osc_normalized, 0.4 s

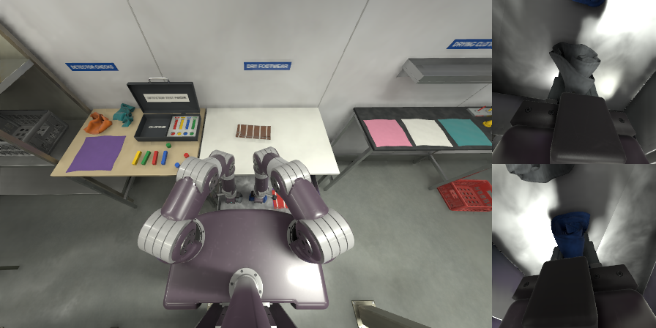R 342 -73 755, 10 3 -99, 99 -9 9, 30. L 337 84 754, 6 -2 -100, -100 4 -6, 32. Base. Head 0 60. Camera 4 0 1780, 50 0 -87, 0 -100 0

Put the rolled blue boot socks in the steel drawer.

[0.000, 0.000, 0.048, -0.002, 0.021, -0.003, 0.39, 0.001, -0.001, 0.045, 0.012, 0.019, -0.001, 0.38, 0.000, 0.000, 0.000, 0.000, 0.000]
